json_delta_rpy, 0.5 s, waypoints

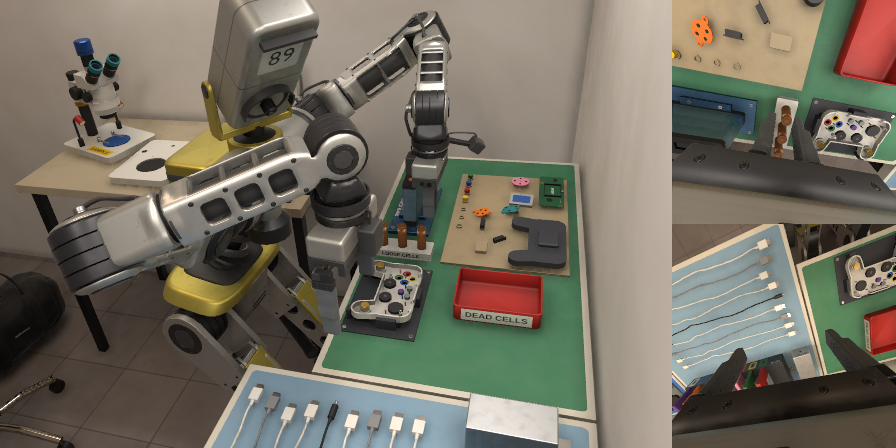R 354 -317 247, 0 0 -100, 0 100 0, 110. L 339 120 112, 0 -1 -100, 7 -100 1, 23. Base. Camera 607 -848 738, -37 75 -54, 92 39 -9

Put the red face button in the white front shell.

{"right": {"position": {"x": 0.0, "y": -0.1, "z": -0.4}, "rotation": {"roll": -0.1, "pitch": 0.0, "yaw": 0.0}}, "left": {"position": {"x": 21.9, "y": 185.1, "z": -10.7}, "rotation": {"roll": 0.4, "pitch": 0.2, "yaw": 0.0}}}
